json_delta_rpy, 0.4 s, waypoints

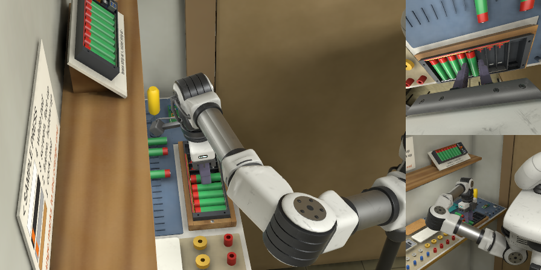R 596 -252 38, -10 2 -100, -21 -98 0, 24. Camera 899 635 1021, -23 -69 -68, -95 32 0

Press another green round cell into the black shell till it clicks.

{"arm": {"position": {"x": -1.6, "y": -5.0, "z": 12.1}, "rotation": {"roll": -3.7, "pitch": -3.4, "yaw": 0.1}}}
